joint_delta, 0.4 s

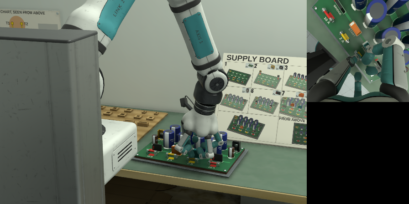R joints 28 33 120 32 32 39, 484 -143 42, 13 25 -96, -7 -96 -26, 20, tips 0 0 147, 25 -8 108, 16 22 108, -16 22 108, -26 -8 108. Torso joints 702. Base. Camera -782 -509 607, 89 34 -30, 35 -94 -1

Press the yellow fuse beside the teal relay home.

R500521494512487486501t500499500i499500501m501500500r500500500l500500501 B500500500
